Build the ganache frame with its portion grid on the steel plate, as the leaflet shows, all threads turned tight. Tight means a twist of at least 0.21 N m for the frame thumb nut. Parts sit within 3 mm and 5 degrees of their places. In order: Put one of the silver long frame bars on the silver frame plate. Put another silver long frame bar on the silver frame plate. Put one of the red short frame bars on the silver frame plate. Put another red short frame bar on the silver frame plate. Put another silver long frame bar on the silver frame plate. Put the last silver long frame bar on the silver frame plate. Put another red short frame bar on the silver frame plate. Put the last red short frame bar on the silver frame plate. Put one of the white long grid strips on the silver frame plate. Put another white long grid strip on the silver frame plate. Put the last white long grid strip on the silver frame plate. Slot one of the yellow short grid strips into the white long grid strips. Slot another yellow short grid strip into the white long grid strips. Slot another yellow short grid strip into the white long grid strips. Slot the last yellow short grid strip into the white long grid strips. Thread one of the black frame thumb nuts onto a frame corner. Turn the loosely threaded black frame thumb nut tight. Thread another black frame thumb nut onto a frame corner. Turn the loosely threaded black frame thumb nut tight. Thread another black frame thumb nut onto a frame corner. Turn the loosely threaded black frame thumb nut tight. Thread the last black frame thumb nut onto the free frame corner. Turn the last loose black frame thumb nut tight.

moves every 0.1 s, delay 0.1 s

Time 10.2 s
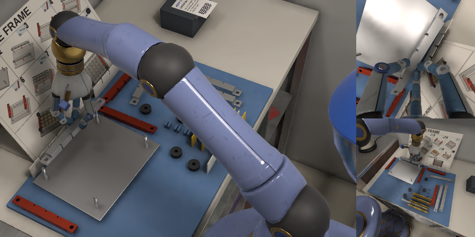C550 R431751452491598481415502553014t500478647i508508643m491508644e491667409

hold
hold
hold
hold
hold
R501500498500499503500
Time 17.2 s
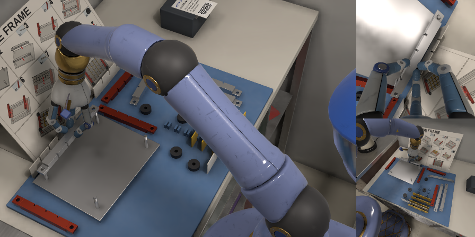C550 R430754450482596478414495550015t500478646i510508643m491508643e494664410

R500496500497501502500
R500498500499501501500
hold
hold
hold
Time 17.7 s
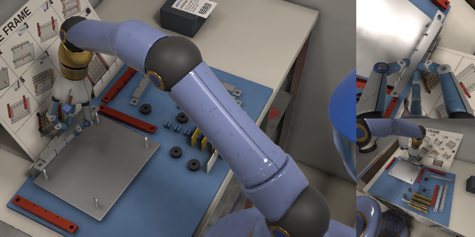C550 R430752450479595476415494552015t500478646i510508643m491508643e495663411

R500501500
R500502500501500500500
R500503500t500521490i502487498m500487497
R500502500
R500502499
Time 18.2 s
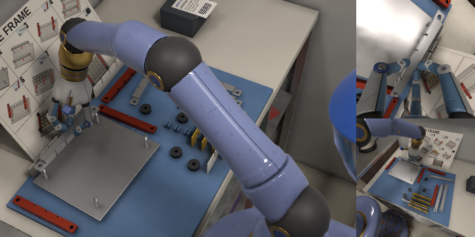C550 R430753450479595477415494552015t500478646i510508643m490508643e495664411

R500501498
R501502498
R503502500
R503503502500500499500
R501503503
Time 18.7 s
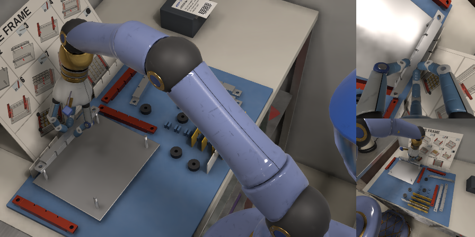C550 R430754450479595477415494552015t500478646i510508644m491508644e495664411

R497501502
R497500500
R499501499
R501502498
hold
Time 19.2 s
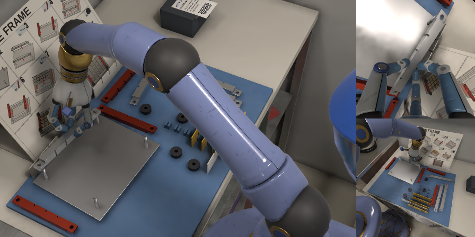C550 R430755451480595477415495552015t500478646i509508644m490507644e495665411

hold
hold
R500497499502499501500
R500493498504499501500
R500491497505499501500
